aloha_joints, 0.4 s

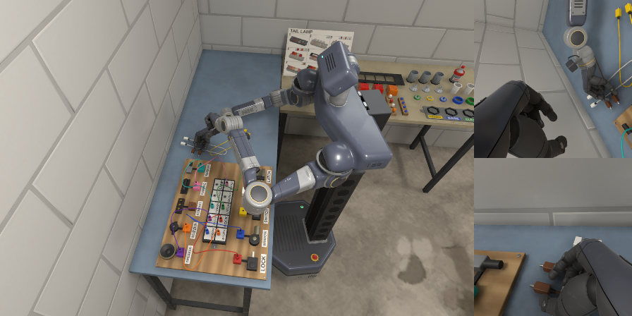R joints 71 47 -92 77 66 -28 33, 584 -257 21, 23 62 -75, 94 -35 0, 13, tips 15 27 124, 15 66 126, 7 43 74, -10 41 66, -22 39 59. L joints 16 93 -79 90 80 -51 -36, 519 -114 306, 61 -12 -78, 19 98 0, 12, tips 15 -28 124, 15 -67 125, 6 -43 74, -10 -41 66, -21 -39 60. Torso joints 648. Base. Camera 477 805 1289, -5 -61 -79, -100 9 0
[0.272, 1.630, -1.375, 1.562, 1.397, -0.898, -0.631, 0.13, 0.015, -0.028, 0.124, 0.015, -0.067, 0.125, 0.006, -0.043, 0.074, -0.010, -0.041, 0.066, -0.021, -0.039, 0.060, 1.242, 0.823, -1.598, 1.349, 1.157, -0.494, 0.580, 0.13, 0.015, 0.027, 0.124, 0.015, 0.066, 0.126, 0.007, 0.043, 0.074, -0.010, 0.041, 0.066, -0.022, 0.039, 0.059, 0.648, 0.000, 0.000, 0.000]

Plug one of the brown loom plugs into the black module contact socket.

[0.271, 1.629, -1.375, 1.561, 1.398, -0.897, -0.632, 0.13, 0.015, -0.027, 0.124, 0.015, -0.066, 0.126, 0.006, -0.043, 0.073, -0.010, -0.041, 0.066, -0.021, -0.039, 0.059, 1.228, 0.809, -1.597, 1.327, 1.154, -0.477, 0.570, 0.13, 0.015, 0.027, 0.125, 0.014, 0.067, 0.126, 0.007, 0.043, 0.074, -0.010, 0.041, 0.066, -0.021, 0.039, 0.059, 0.648, 0.000, 0.000, 0.000]
